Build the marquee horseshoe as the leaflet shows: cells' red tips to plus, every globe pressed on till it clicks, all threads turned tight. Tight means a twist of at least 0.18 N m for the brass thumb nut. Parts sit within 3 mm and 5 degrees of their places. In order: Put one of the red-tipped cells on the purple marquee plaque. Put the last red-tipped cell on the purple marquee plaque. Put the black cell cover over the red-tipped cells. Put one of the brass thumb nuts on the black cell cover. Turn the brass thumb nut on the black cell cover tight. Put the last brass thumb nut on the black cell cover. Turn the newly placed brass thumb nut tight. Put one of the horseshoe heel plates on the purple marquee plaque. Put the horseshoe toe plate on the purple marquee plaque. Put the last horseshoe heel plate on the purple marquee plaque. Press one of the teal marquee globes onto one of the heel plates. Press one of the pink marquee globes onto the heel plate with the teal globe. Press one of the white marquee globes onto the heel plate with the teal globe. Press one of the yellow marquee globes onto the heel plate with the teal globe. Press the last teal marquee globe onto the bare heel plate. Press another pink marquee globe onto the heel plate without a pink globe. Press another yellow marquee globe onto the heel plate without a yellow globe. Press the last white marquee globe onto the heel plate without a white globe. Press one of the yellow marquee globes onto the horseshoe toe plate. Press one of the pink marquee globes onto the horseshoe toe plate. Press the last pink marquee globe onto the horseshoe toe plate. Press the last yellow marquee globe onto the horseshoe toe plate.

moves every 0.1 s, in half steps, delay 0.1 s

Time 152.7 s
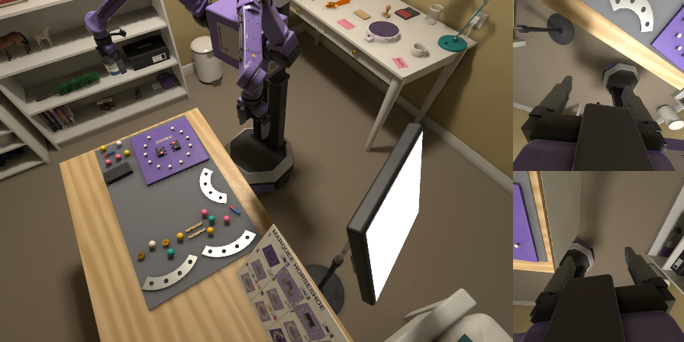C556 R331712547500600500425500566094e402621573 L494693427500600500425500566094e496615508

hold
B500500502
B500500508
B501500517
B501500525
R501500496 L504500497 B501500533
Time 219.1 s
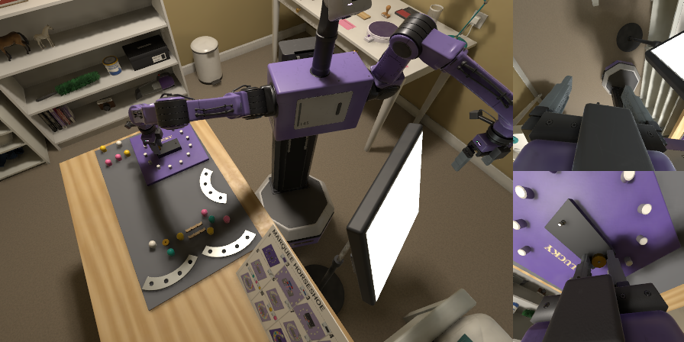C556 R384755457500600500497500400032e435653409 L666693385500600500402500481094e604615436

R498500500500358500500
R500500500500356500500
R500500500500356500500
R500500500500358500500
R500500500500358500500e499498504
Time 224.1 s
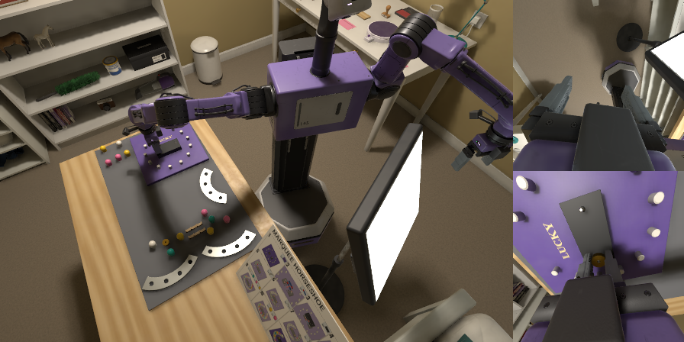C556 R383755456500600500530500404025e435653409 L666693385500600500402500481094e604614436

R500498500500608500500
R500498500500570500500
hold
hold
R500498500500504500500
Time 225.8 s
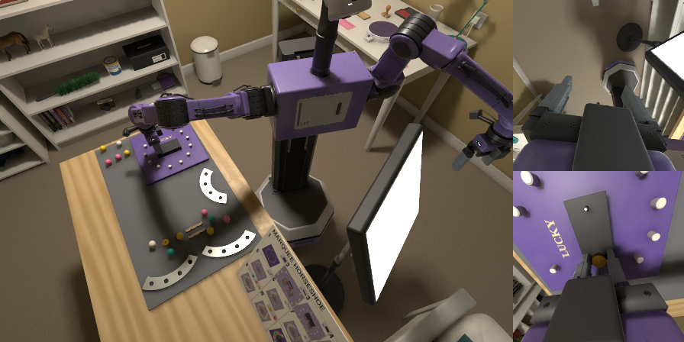C556 R384755457500600500554500416032e435653409 L666693385500600500402500481094e604615436

R500500500500356500500
R500500500500356500500
R500500500500356500500
R500498500500356500500
R500498500500358500500e500496502
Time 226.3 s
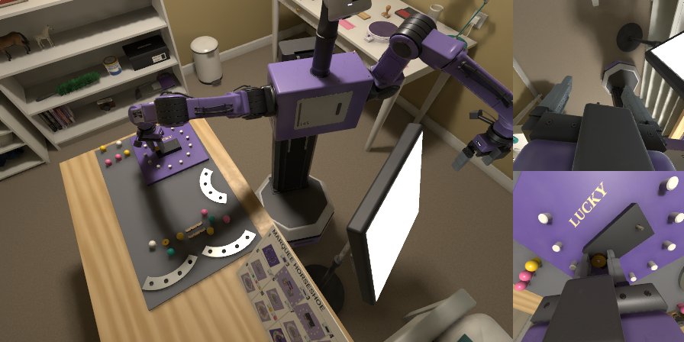C556 R383755456500600500600500503032e435652410 L666693385500600500402500481094e604615436

R500500500500358500500
R502500500500356500500
R500500500500356500500
R500500500500356500500
R500500500500358500500e499496504
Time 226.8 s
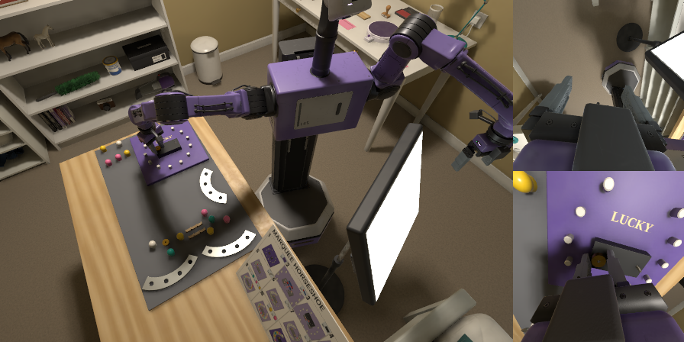C556 R383755456500600500548500588032e435650411 L666693385500600500402500481094e604615436

R500500502500358500500
R500500502500356500500
R500500500500356500500
R500498500500356500500
R500498500500358500500e501492506
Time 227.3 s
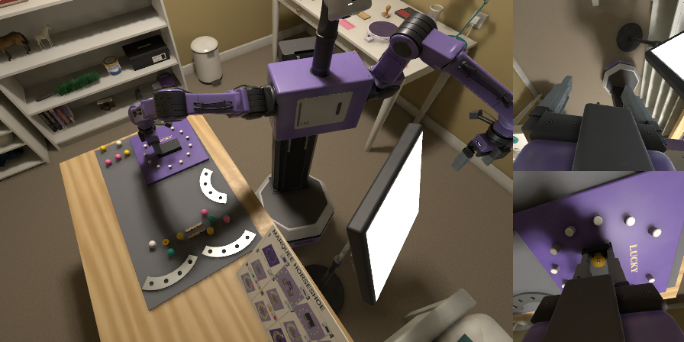C556 R383755457500600500450500586032e434649413 L666693385500600500402500481094e604614436

R500498500500358502500
R500500500500356502500
R500500500500358502500
R500500500500372500500
R502500500500398500500e501496506
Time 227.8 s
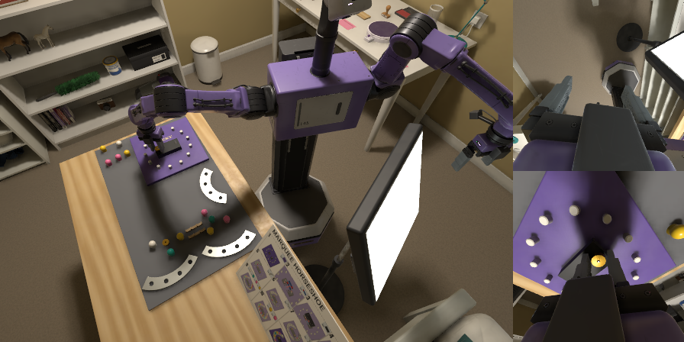C556 R383755457500600500400500501032e434647415 L666693385500600500402500481094e604614436

R500500500500460500500
R500500500502524500481
R500500500502582500500
R500500500500616500500
R500500500500632500500
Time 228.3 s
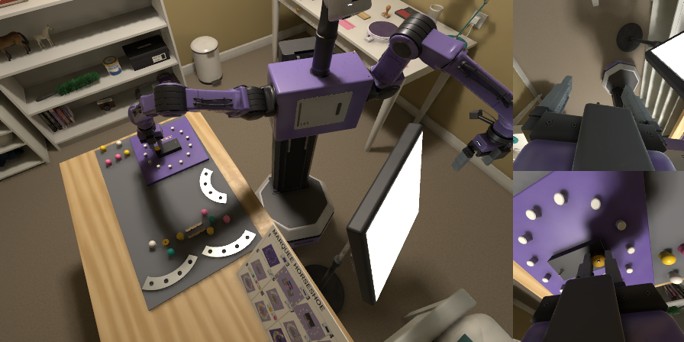C556 R383755457500600500402500480024e434647416 L666693385500600500402500481094e604615436

R500500500500638500500
R500500500500640500500
R500500500500642500500e500512486
R500500500500642500500
R500500500500640500500
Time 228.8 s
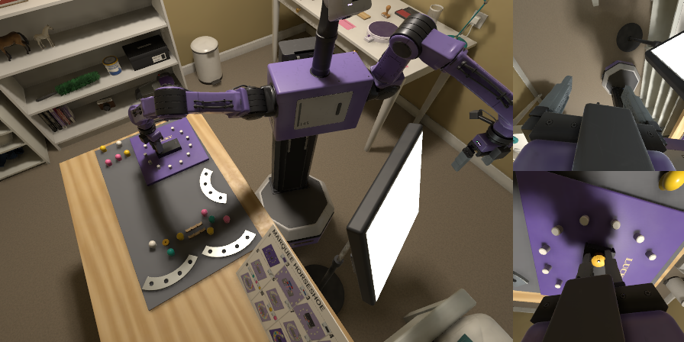C556 R384755457500600500429500570024e434648414 L666693385500600500402500481094e604615436

R500500500500640500500
R500500500500640500500
R500500500500640500500
R500498500500640500500e501510492
R500498500500640500500
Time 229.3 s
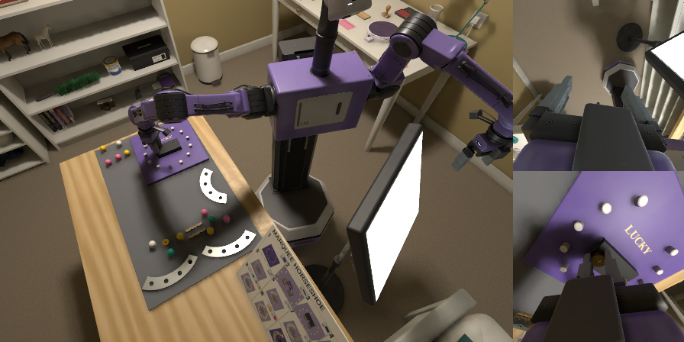C556 R384755456500600500521500598024e434650412 L666693385500600500402500481094e604614436

R500498500500642500500
R500500500500642500500
R500500500500638500500
R500500500500624500500
R500500500500608500500
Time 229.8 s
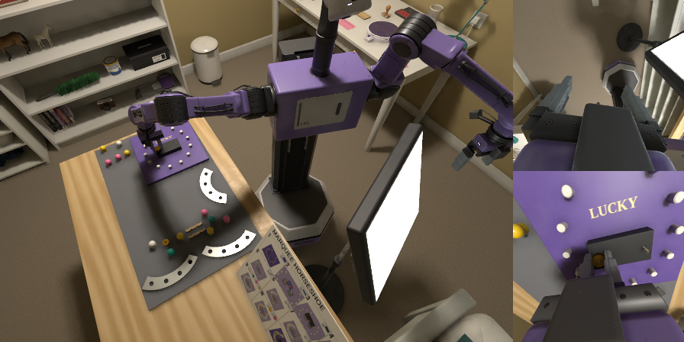C556 R383755456500600500594500533023e435651411 L666693385500600500402500481094e604615436

R500498500500586500500
R500498500500570500500
R500498500500560500500e501506494
R500498500500558500500
R500498500500556500500
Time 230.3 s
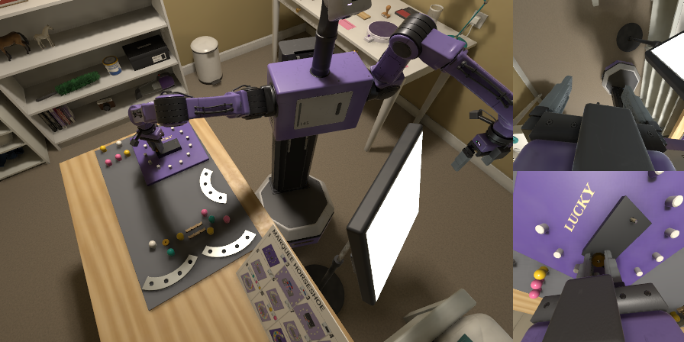C556 R383755456500600500596500471023e435652410 L666693385500600500402500481094e604615436

R500498500500556500500
R500498502500554500500
R500498500500556500500
R500498500500556500500
R500498500500554500500
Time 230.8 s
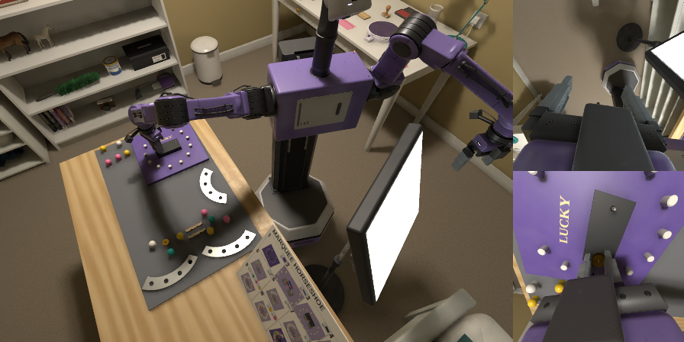C556 R383755456500600500579500439023e435652410 L666693385500600500402500481094e604615436

R500498500500544500500
R500498500500532500500
R500500500500498500500
hold
R500500500500488500500
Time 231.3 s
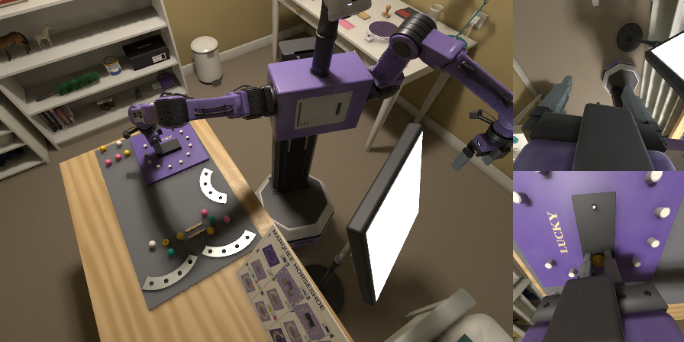C556 R383755456500600500557500418023e435653410 L666693385500600500402500481094e604615436

hold
hold
R500500500500512500500
R500500500500522500500
R500500500500524500500
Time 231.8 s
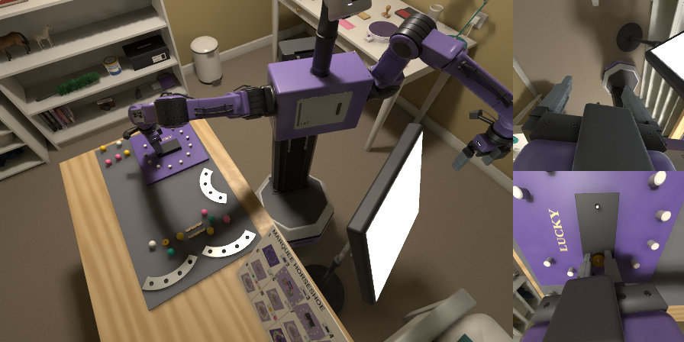C556 R383755456500600500560500420023e435652410 L666693385500600500402500481094e604615436

hold
hold
hold
hold
R502500500500502500510
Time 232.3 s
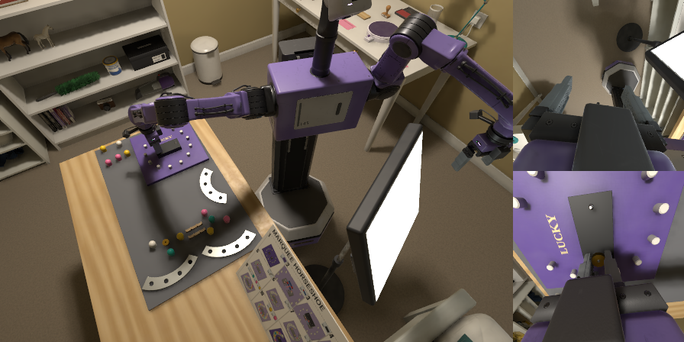C556 R383755456500600500552500415023e435652410 L666693385500600500402500481094e604615436

R502500500500502500509
hold
hold
R500492500
R500480502
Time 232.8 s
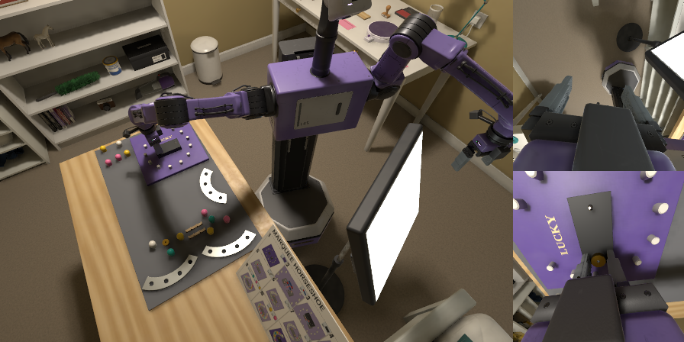C556 R384755456500600500552500414032e435652410 L666693385500600500402500481094e604615436

R503464491500498500500
R506452475500492500500
R514452445500478500507
R521462412500458500500
R527476387500438500500e565468448
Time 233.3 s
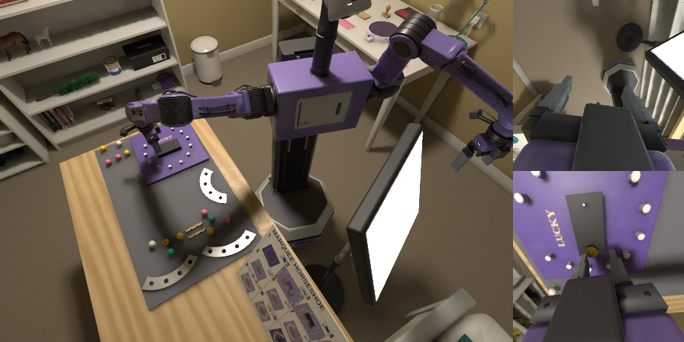C556 R385747451500600500558500418039e439648407 L666693385500600500402500481094e604615436

R531488372500422500500e569474447
R533496368500412500500
R532500366500408498500
R532500366500406498500
R532500366500406500500e560488467
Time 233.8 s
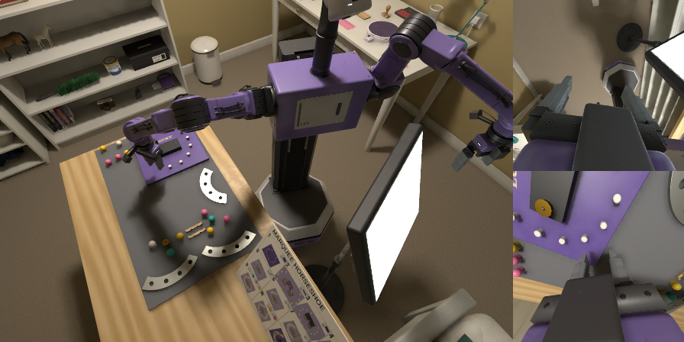C556 R390745427500600500590500457039e452642397 L666693385500600500402500481094e604615436

R534500365500406500500e558492469
R534500365500406500500e554496472
R532500366500408500500e547498477
R532498366500408498500e541500480
R532498366500408498500e535504480
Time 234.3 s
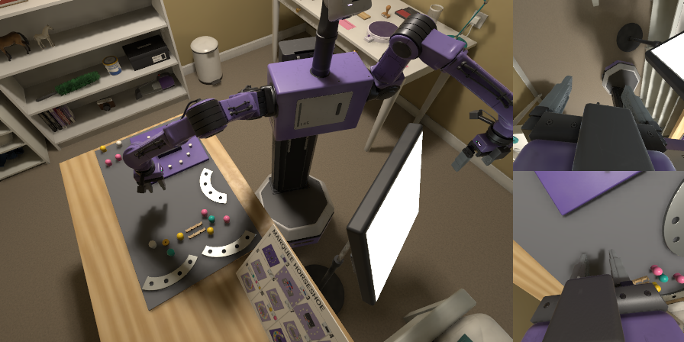C556 R398745396499600501595500530039e464641390 L666693385500600500402500481094e604615436

R532500366500406498500e532506483
R532500366498406500500e526510484
R532502366498408500500e520514483
R533508370498414500500e513522482
R530520378500426500500e507532479
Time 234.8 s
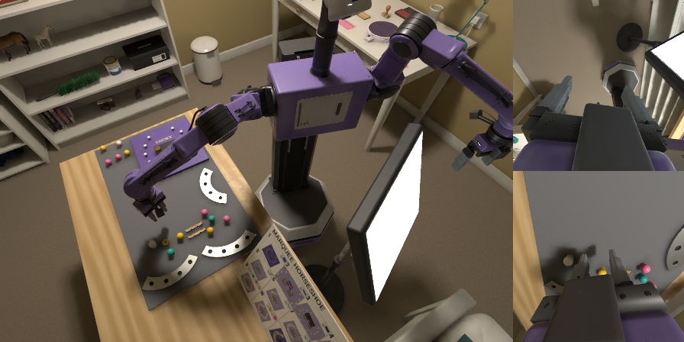C556 R403745371500600500561500580039e471642386 L666693385500600500402500481094e604615436

R525534399500444500500e499542478
R517548427498464500500e493546479
R512550456498482498500
R505542477
R503528491
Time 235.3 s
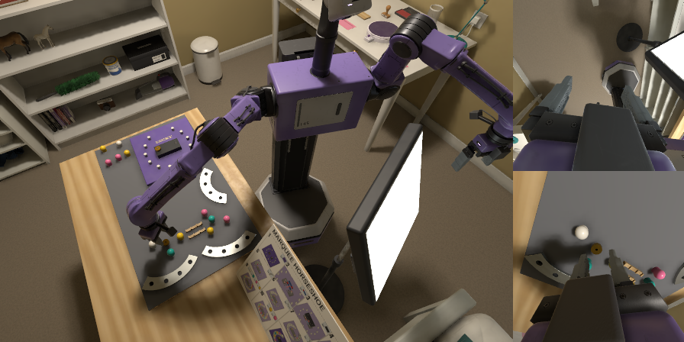C556 R408753351500600501525499597039e471651382 L666694385500600500402500481094e604615436

hold
hold
R500500500
hold
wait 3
R500510500
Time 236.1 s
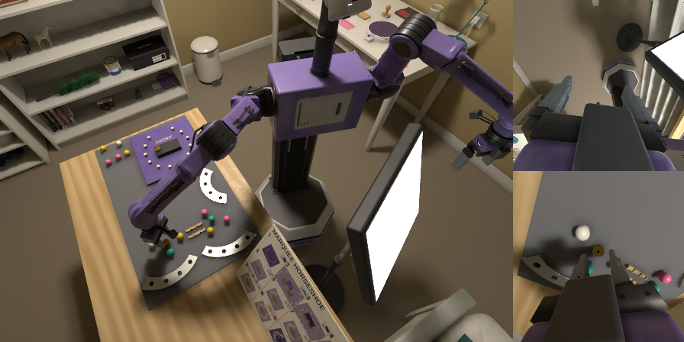C556 R408756350500600500525500597039e470653381 L666693385500600500402500481094e604615436

R498522500
R498536500
R496542501
R498540500
R500530500
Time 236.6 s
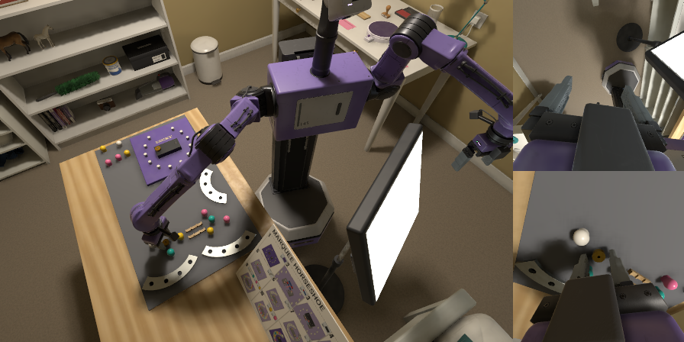C556 R408762350500600500525500597039e469656381 L666693385500600500402500481094e604615436

hold
hold
hold
hold
R500500500500500502461
hold
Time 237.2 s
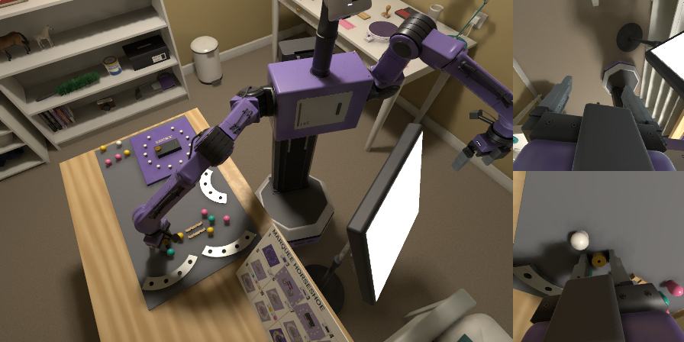C556 R408764350500600500525500597039e468658380 L666693385500600500402500481094e604615436

R500500500
hold
hold
hold
R500488500
R500470502
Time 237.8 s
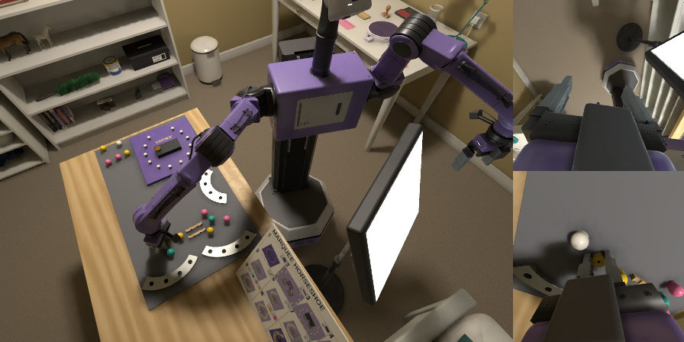C556 R408764350499600500525500597025e468658380 L666693385500600500402500481094e604615436

R499440506
R500416514500496500500e519444515
R498408539500490500500e520432523
R496414567500480498500e517426530
R495438598502464498500
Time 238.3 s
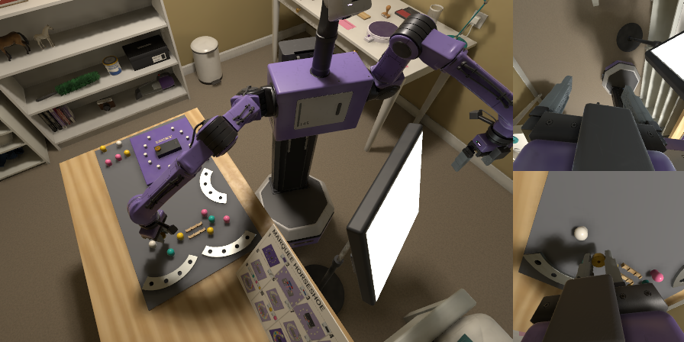C556 R408753352499600500523501597025e471650382 L666693385500600500402500481094e604615436

R494464620502452500500
R492484633502442500500
R492496637502436500500
R493500639502434500500
R493500639502434500500e466458558
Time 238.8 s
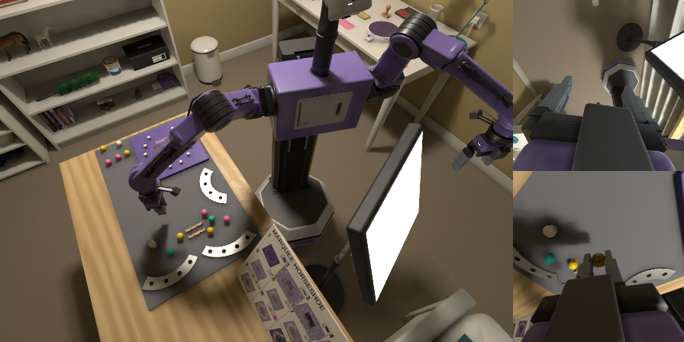C556 R406744378500600499485501599025e469636391 L666693385500600500402500481094e604614436

R493500639502434500500e465462560
R495500638502434500500e461466565
R495500638502434500500e458466569
R495502638502434500500e458472571
R492502637500434500500e464482558
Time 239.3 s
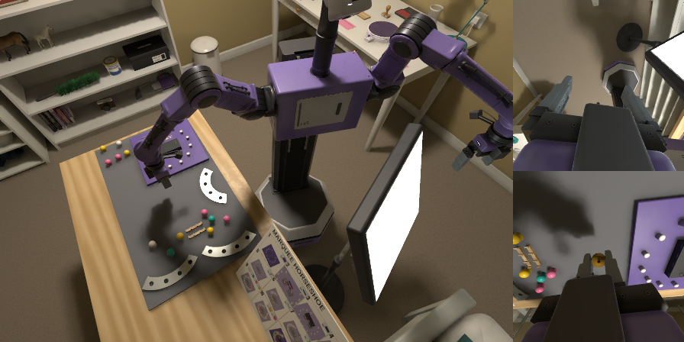C556 R405744407500600499441500581025e461627405 L666693385500600500402500481094e604615436

R492502637500434500500e470494541
R492500637502434502500e472502527
R493500639502434502500e468510519
R492500637502432502500e464516516
R492500637502434500500e459526512
